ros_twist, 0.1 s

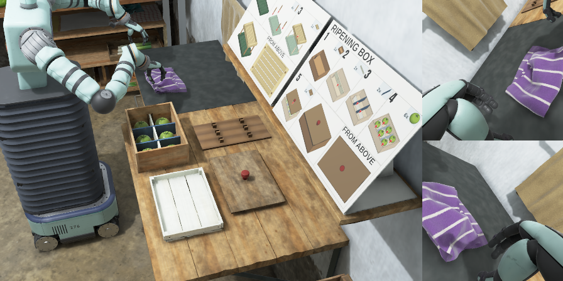R 496 -131 101, 9 3 -100, 94 34 9, 32, tips 8 19 104, 18 69 105, 3 58 105. L 462 144 150, 0 0 -100, -97 25 0, 42, tips 13 -12 104, 17 -66 105, 4 -67 106. Base. Camera 244 -1848 1149, 22 75 -63, 96 -28 0

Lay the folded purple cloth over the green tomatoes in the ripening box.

right_twist: {linear: {x: 0.019, y: 0.063, z: -0.092}, angular: {x: -0.01, y: -0.04, z: -0.19}}
right_gripper: {position: 0.040}
right_thumb: {thumb_x: 0.000, thumb_y: 0.000, thumb_z: 0.000}
right_index: {index_x: 0.000, index_y: 0.000, index_z: 0.000}
right_middle: {middle_x: 0.000, middle_y: 0.000, middle_z: 0.000}
left_twist: {linear: {x: 0.024, y: -0.083, z: -0.142}, angular: {x: -0.03, y: -0.11, z: 0.16}}
left_gripper: {position: 0.041}
left_thumb: {thumb_x: 0.000, thumb_y: 0.000, thumb_z: 0.000}
left_index: {index_x: 0.000, index_y: 0.000, index_z: 0.000}
left_middle: {middle_x: 0.000, middle_y: 0.000, middle_z: 0.000}
cmd_vel: {linear: {x: 0.000, y: 0.000}, angular: {z: 0.00}}
